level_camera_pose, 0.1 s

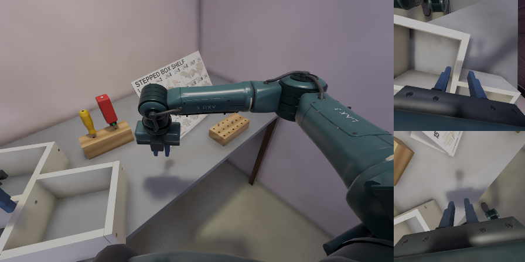R -107 421 373, -8 98 19, 100 8 2, 23. L -448 404 189, 1 100 -5, -97 0 -22, 40. Base. Head -22 42. Camera 581, 0 67 74, 100 0 0
R473605343492598519600508502023 L388601297501600495403500478040 B500500500 E500500

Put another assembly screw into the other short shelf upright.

R484608353493596529600508498023
